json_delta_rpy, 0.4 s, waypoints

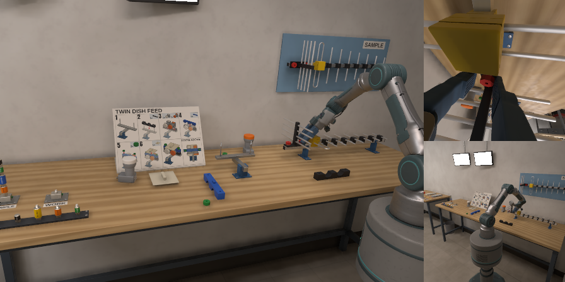R 637 -234 100, 37 45 -82, -78 62 -1, 36. Base. Camera -177 1232 631, 68 -66 -33, -68 -73 5

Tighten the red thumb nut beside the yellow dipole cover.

{"arm": {"position": {"x": 0.4, "y": -12.6, "z": -1.9}, "rotation": {"roll": 0.1, "pitch": 0.5, "yaw": 44.2}}, "base": {"forward": 0.1, "left": 0.0, "turn_left": 0.0}}
